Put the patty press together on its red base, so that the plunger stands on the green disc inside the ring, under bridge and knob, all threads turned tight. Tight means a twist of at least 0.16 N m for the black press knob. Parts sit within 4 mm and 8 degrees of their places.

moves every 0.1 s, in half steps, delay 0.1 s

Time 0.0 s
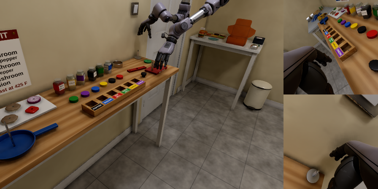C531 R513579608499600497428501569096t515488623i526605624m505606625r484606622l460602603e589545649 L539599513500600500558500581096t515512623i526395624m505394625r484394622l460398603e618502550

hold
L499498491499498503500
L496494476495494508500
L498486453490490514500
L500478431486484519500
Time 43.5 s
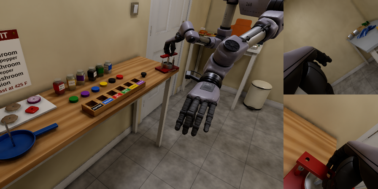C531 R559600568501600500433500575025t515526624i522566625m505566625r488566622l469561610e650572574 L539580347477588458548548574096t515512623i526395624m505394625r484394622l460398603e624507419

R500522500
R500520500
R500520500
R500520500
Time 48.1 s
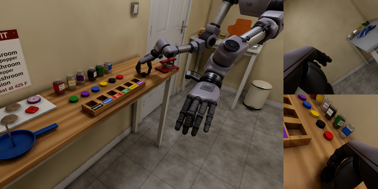C531 R514623527500600500400500506033t515523624i523571626m505571626r487571622l466573609e615566551 L539580347477588458548548574096t515512623i526395624m505394625r484394622l460398603e624507419

Rt501502499i500498499m500500499r500495499
Rt502511497i500496498m500500498
Rt503520494i500493497m500498497r500501500
Rt502520495i499491498m500496499
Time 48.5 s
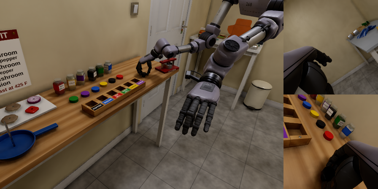C531 R514624527500600500400500506031t515524624i523570625m505570625r488564621l468566609e615567552 L539580347477588458548548574096t515512623i526395624m505394625r484394622l460398603e624507419

Ri499488497m500493498r500499500l500499500
Ri499487497l500498500
Rm500492498
hold
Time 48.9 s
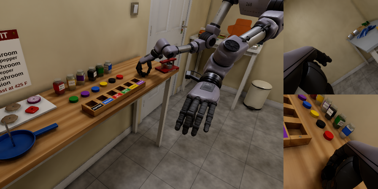C531 R514624527500600500400500506030t515525624i523570625m505570625r488564621l468564609e615567552 L539580347477588458548548574096t515512623i526395624m505394625r484394622l460398603e624507419

hold
R500484500
R501466502500498500500
R510446508500494500500
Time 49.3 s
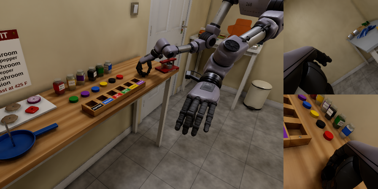C531 R514621527500600500400500506030t515525624i523570625m505570625r488564621l468564609e616567552 L539580347477588458548548574096t515512623i526395624m505394625r484394622l460398603e624507419

R522430519499488498500
R542436539499482498500
R560450556500478500500
R573464564500476500500
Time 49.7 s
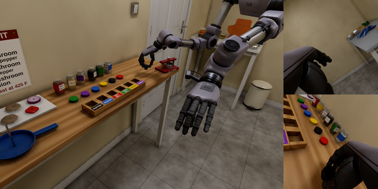C531 R521608533500600500400500495030t515525624i523570625m505570625r488563621l468564609e624570562 L539580347477588458548548574096t515512623i526395624m505394625r484394622l460398603e624507419

R575470568499474498500
R574474566501474497500
R576472570502474499500
R575474568499474498500
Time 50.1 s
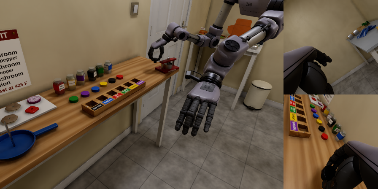C531 R537601548500600500403500477030t515525624i523570625m505570625r488563621l468564609e636570586 L539580347477588458548548574096t515512623i526395624m505394625r484394622l460398603e624507419

R576474570499474498500
R571476566499476498500
R569478562499478498500
R554490546499486498500
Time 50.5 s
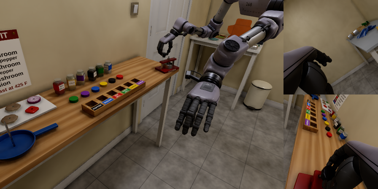C531 R553595562499600500409500459030t515525624i523570625m505570625r488563621l468564609e642550625 L539580346477588458548548574096t515512623i526395624m505394625r484394622l460398603e624507419

R535502528
R515504509499498498500
hold
hold
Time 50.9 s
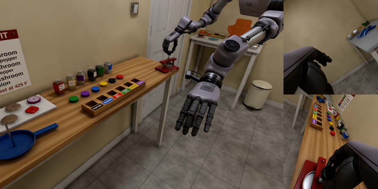C531 R559595568500600500411500455030t515525624i523570625m505570625r488563621l468564609e641539634 L539580347477588458548548574096t515512623i526395624m505394625r484394622l460398603e624507419

hold
R502508503
R503516505499500503500
R502516503
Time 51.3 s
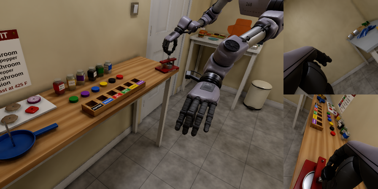C531 R559595568500600500411500455030t515525624i523570625m505570625r488563621l468564609e641539634 L539580347477588458548548574096t515512623i526395624m505394625r484394622l460398603e624507419

R500512500
R497510499
R500510500
R501508502
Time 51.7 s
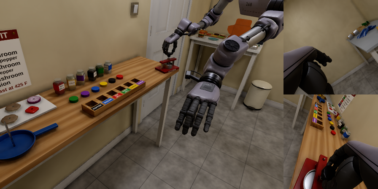C531 R560599568499600499411499455030t515525624i523570625m505570625r488563621l468564609e645543631 L539580347477588458548548574096t515512623i526395624m505394625r484394622l460398603e624507419

R500506500
R500504500
hold
hold
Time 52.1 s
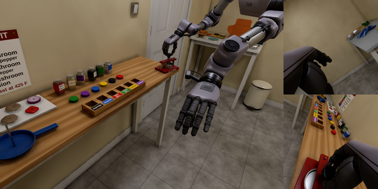C531 R560600568499600499411499455030t515525624i522570625m505570625r488563621l468564609e645543631 L539580347477588458548548574096t515512623i526395624m505394625r484394622l460398603e624507419

R500502500502520499500
R499502498502542499500
R501502497500566500500
R499502498500584500500
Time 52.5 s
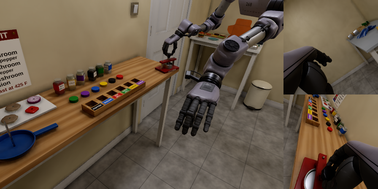C531 R559600568499600500403499475030t514525624i522569625m505570625r488563621l468564609e653555617 L539580347477588458548548574096t515512623i526395624m505394625r484394622l460398603e624507419

R501502497502588499500
R501502497502592499500
R500502500502592499500
R499502498500592500500
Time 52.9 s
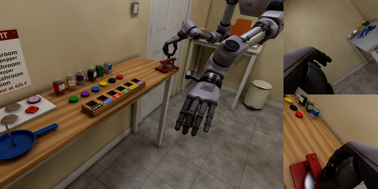C531 R559600568500600500408500540030t514525624i522569625m505570625r488563621l468564609e656569585 L539580347477588458548548574096t515512623i526395624m505394625r484394622l460398603e624507419

R499502498500592500500
R499502498502592499500
R499502498502592499500
R499502498502586499500
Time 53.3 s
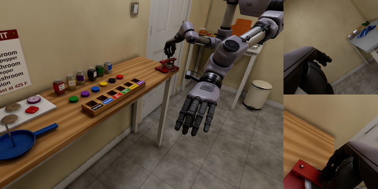C531 R559600568500600500453500588030t514525624i522569625m505570625r488563621l468564609e645572568 L539580347477588458548548574096t515512623i526395624m505394625r484394622l460398603e624507419

R500502500502554499500
R500502500500520500500
hold
hold
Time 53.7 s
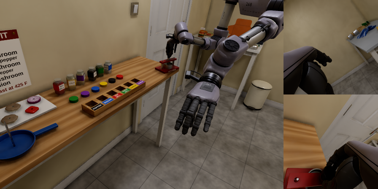C531 R559600568500600500484500599030t514525624i522569625m505570625r488563621l468564609e639572565 L539580347477588458548548574096t515512623i526395624m505394625r484394622l460398603e624507419

R500502500499496498500t503514497i499491498m500495499
R502502499499490498500t501505499i500497499m500498499
R502502499500480500500t499500500i500501500m500501500
R502502499500464500500t499499500r500501500l500501500
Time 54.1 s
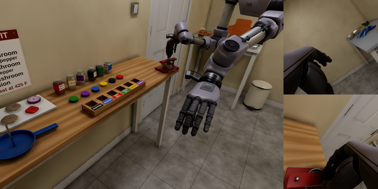C531 R559600568500600500479500598031t514524624i523570625m505571625r488563621l468564609e641572566 L539580347477588458548548574096t515512623i526395624m505394625r484394622l460398603e624507419

R501502502500436500500m500501500r500502500l500502500
R501502504500408500500t500499500i500501500m500501500r500502500
R502502503500396500500t500497500i500503500m500503500r500504500l499503500
R501500502500392500500t500494500i501506500m500505500r499508500l498507500
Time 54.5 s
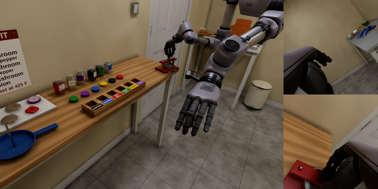C531 R559600568501600500432500573035t514522624i523572626m505572625r488565621l468566609e653571577 L539580346477588458548548574096t515512623i526395624m505394625r484394622l460398603e624507419

R500498500498392501500t501495500i500504500m500503500r499510500l498510500
R500498500498394501500t501498500
R500498500498394501500i500499500
R500498500497394499500
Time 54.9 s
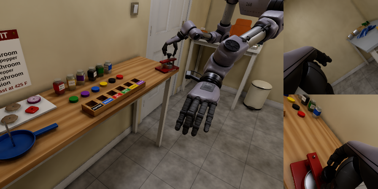C531 R559600568500600502400500501044t515517624i523576626m505576626r487576621l466576609e654560610 L539580347477588458548548574096t515512623i526395624m505394625r484394622l460398603e624507419

R500498500497392499500
R502498499497396499500
R502498499497400499500
R498498501499410498500
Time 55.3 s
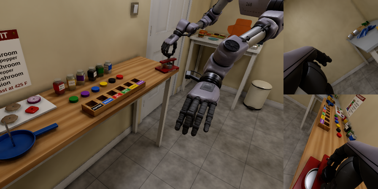C531 R560600568500600502423501436043t515518624i523576626m505576626r487576621l466576609e639537636 L539580347477588458548548574096t515512623i526395624m505394625r484394622l460398603e624507419

R498500501499416498500
R498500501499416498500
R499498503499412498500
R500496500499406498500
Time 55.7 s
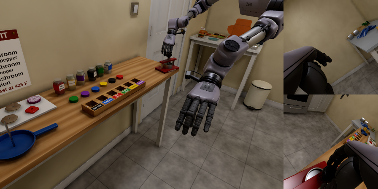C531 R560600568499600502487501401043t515518624i523576626m505576626r487576621l466576609e618524640 L539580347477588458548548574096t515512623i526395624m505394625r484394622l460398603e624507419

R499496498499396498500
R499498498499394498500
R499498498501400497500
R500498500501436497500
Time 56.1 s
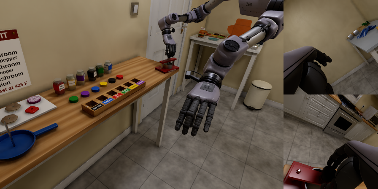C531 R560600568499600499559500419043t515518624i523575626m505576626r487576621l466576609e612546621 L539580347477588457548548574096t515512623i526395624m505394625r484394622l460398603e624507419

R500498500502478499500
hold
R500500500502500499500
hold
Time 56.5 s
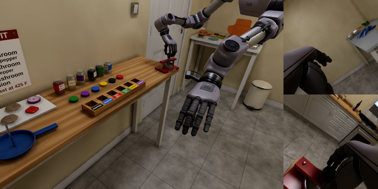C531 R560600568499600500573500432043t515518624i523575626m505576626r487576621l466576609e611548617 L539580347477588458548548574096t515512623i526395624m505394625r484394622l460398603e624507419

hold
R498498501500512500500t500502500i500498500m500498500r500499500l500498500
R498496501500528500500t500506500i499494500m500494500r500495500l501494500
R499498503500562500500t500509500i499491500m500491500r501492500l502491500
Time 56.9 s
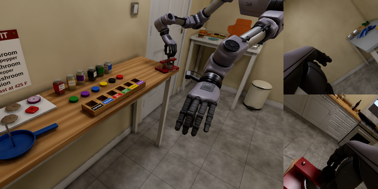C531 R559600568499600500568500427041t515519624i523574626m505575626r487575621l466575609e612546621 L539580346477588458548548574096t515512623i526395624m505394625r484394622l460398603e624507419

R501500502500592500500t500510500i499490500m500490500r501490500l502490500
R501502502500604500500t500502500i500498500m500498500l501495500
R500502500500604500500t502506498i500496498m500499498
R501502502498598501500t503513497i499493498m500497498
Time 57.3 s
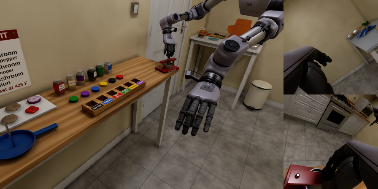C531 R559600569500600502508502400032t514523625i523570626m505570626r488565621l468565609e617525639 L539580347477588458548548574096t515512623i526395624m505394625r484394622l460398603e624507419

R502502499497586502500t503517496i499490497m500495498
R501500497497584502500t502515496
R501500497498588501500t502516496i499488497m500493498r500498500l500498500
R501500497499596503500
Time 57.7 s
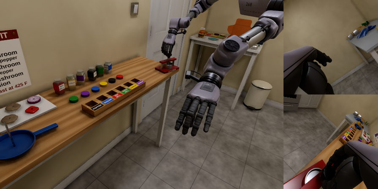C531 R560600568501600500445501417030t514525624i523570625m505570625r488564621l468565609e630527641 L539580347477588458548548574096t515512623i526395624m505394625r484394622l460398603e624507419

R499500498501602502500
R497500499501608502500
R497500499501612502500
R498500501501610502500
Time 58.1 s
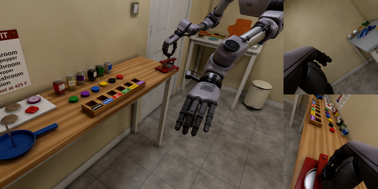C531 R559600568501600499402501479030t514524624i523570625m505570625r488563621l468563609e653557614 L539580347477588458548548574096t515512623i526395624m505394625r484394622l460398603e624507419

R498500501503610501500
R498500501503610501500
R498500501502612499500
R498500501502612499500
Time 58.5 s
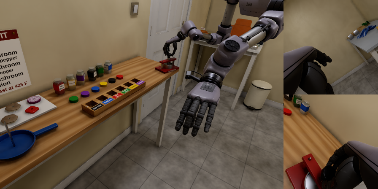C531 R559600568500600499418501557030t514524624i522569625m505569625r488563621l469563609e653571579 L539580346477588457548548573096t515512623i526395624m505394625r484394622l460398603e624507419

R500500500503612498500
R500500500503602498500
R500500500502564499500
R501498502502524499500
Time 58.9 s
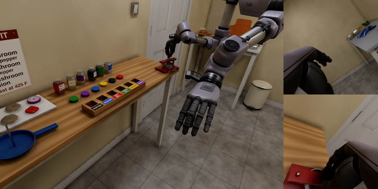C531 R559600568500600499480501598030t514524624i522569625m505569625r488563621l469563609e639572566 L539580347477588457548548573096t515512623i526395624m505394625r484394622l460398603e624507419

hold
hold
R497500499503496501500t503513497i499492498m500496499
R497500499503490501500t501504500i500497500m500499500
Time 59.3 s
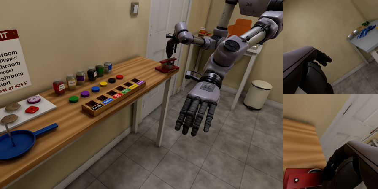C531 R559600568500600500484500599030t514524624i522569625m505569625r488563621l469563609e639572566 L539580347477588458548548574096t515512623i526395624m505394625r484394622l460398603e624507419

R499500498500480500500t500499500i500501500m500501500
R500500500500464500500r500501500l500501500
R500502500500434500500i500501500m500501500r500502500l500502500
R502502499500408500500t500499500i500501500m500501500r500502500
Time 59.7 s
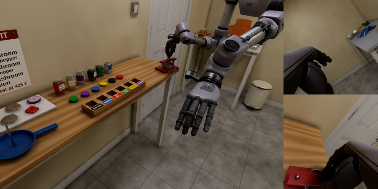C531 R559600568500600500462500593034t514522624i523571626m505571625r488563621l468564609e646572569 L539580347477588458548548574096t515512623i526395624m505394625r484394622l460398603e624507419

R503500501500396500500t500497500i500503500m500503500r500504500l499503500
R501498502500394500500t500495500i500505500m500505500r499508500l499507500
R500498500499394503500t501496500r499510500l498510500
R502500499498392501500t501498500r499508500l498509500
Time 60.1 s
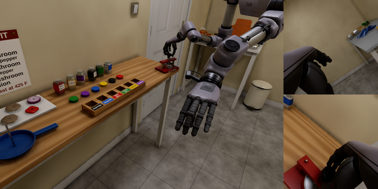C531 R559600568500600501408500539041t514518624i523575626m505575626r487570621l467570609e657567592 L539580347477588458548548574096t515512623i526395624m505394625r484394622l460398603e624507419

R502500499498394501500t501500500l499505500
R500498500497394499500
R503498501499394498500
R503500501499396498500
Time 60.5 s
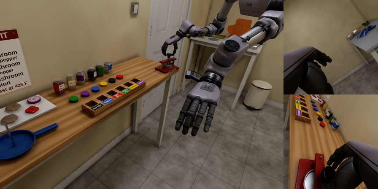C531 R559600568499600501408500461044t515517624i523576626m505576626r487576621l466576609e645544630 L539580347477588458548548574096t515512623i526395624m505394625r484394622l460398603e624507419

R502500499496404498500
R498500501496416498500
R499500503499416498500
R498500504500420500500
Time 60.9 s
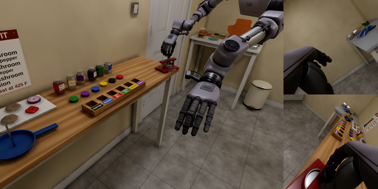C531 R560600568499600500455500411044t515518624i523576626m505576626r487576621l466576609e622521643 L539580347477588458548548574096t515512623i526395624m505394625r484394622l460398603e624507419

R498498501499420498500
R500498500501408497500
R501498497499402498500
R501496497498430497500
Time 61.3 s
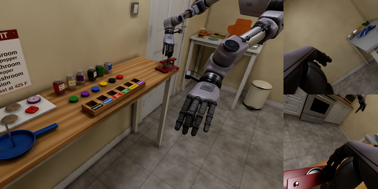C531 R559600569499600500519500402044t515518624i523576626m505576626r487576621l466576609e616533634 L539580347477588458548548574096t515512623i526395624m505394625r484394622l460398603e624507419

R501496497501472497500
R501500502502494499500
hold
Rt500502500i500498500m500498500l500499500
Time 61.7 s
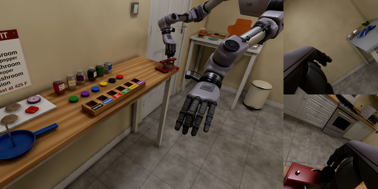C531 R560600568500600499540500408044t515518624i523576626m505576626r487576621l466576609e615537630 L539580347477588458548548574096t515512623i526395624m505394625r484394622l460398603e624507419

R500500500499510498500t500505500i499495500m500495500r500496500l501496500
R500500500502524499500t500508500i499492500m500492500r501493500l502492500
R501502502502554499500t500510500i499490500m500490500r501490500l502490500
R501502502502588499500t500502500i499494500m500489500r501489500l502490500
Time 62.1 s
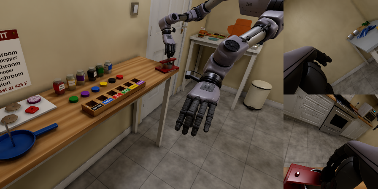C531 R559600568500600500527500404033t515522625i523570626m505570626r487571621l467570609e616531635 L539580347477588458548548574096t515512623i526395624m505394625r484394622l460398603e624507419

R499502503501596502500t501505499i500497499m500499499r500495500l501496500
R501504502498590501500t502512497i500494498m500498498
R503502501498584501500t502519495i499491497m500497497
R503500498498586501500t502517496
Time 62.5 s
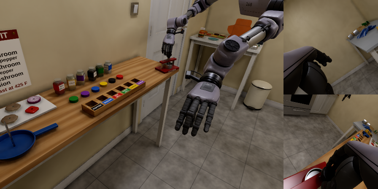C531 R559600569501600500460501408031t515524624i523570626m505570626r488564621l468564609e624522643 L539580347477588458548548574096t515512623i526395624m505394625r484394622l460398603e624507419

R502500496499592503500t502517496i499488497m500493498r500498500l500498500
R499500498501598502500
R497500499501606502500
R497500499501608502500
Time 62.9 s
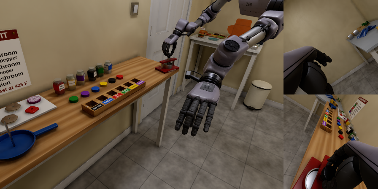C531 R560600568501600499410500456031t514524624i522570626m505570626r488562621l469563609e648548626 L539580347477588458548548574096t515512623i526395624m505394625r484394622l460398603e624507419

R497500499501610502500
R498500501503608501500
R498500501502610499500
R498502501502612499500
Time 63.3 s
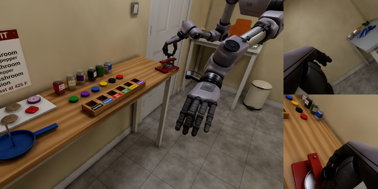C531 R559600568500600499407500536031t514524624i522569626m505569626r488562621l469563609e656569587 L539580346477588457548548574096t515512623i526395624m505394625r484394622l460398603e624507419

R500500500503608501500
R500500500502608499500
R498500501502606499500
R500500500503572498500
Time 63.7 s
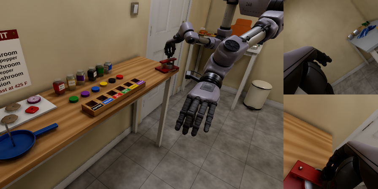C531 R559600568499600499454501589031t514524624i522569626m505569626r488562621l469563609e647572570 L539580346477588457548548573096t515512623i526395624m505394625r484394622l460398603e624507419

R500500500503530498500
hold
Rt504518495
Rt503515497i499491498m500495499
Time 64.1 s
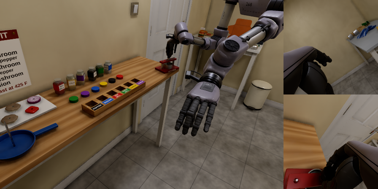C531 R559600568499600500484500599031t514524624i522569626m505569626r488562621l469563609e639572566 L539580347477588458548548574096t515512623i526395624m505394625r484394622l460398603e624507419

R500500500500496500500t501506499i500496499m500498499
R500500500499492498500t499500500i500501500m500501500
R500500500499482498500t499500500r500501500l500501500
R500500500500470500500t500499500m500501500r500502500
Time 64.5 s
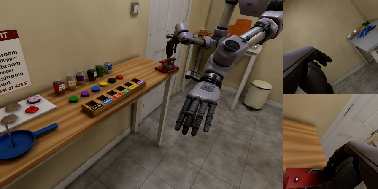C531 R559600568500600500480500598033t514522624i523570626m505570626r488562621l469563609e640572566 L539580347477588458548548574096t515512623i526395624m505394625r484394622l460398603e624507419

R502500499500442500500t500499500i500501500m500501500l500502500
R502500499500412500500t500498500i500502500m500502500r500503500l499503500
R501500502500398500500t500495500i501506500m500505500r499507500l498507500
R501500502498394501500r499510500l498510500
